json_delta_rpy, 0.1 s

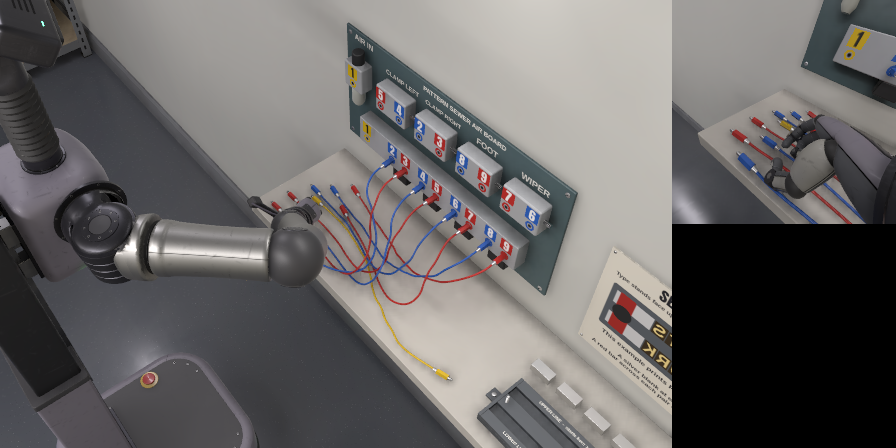R 453 -51 32, -8 52 -85, 99 17 1, 9, tips 15 24 91, 14 55 92, 5 37 62, -8 34 56. Base. Camera -62 -953 1269, 36 52 -77, 80 -60 -4

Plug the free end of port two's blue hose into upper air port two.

{"arm": {"position": {"x": -0.6, "y": 0.1, "z": -0.3}}}
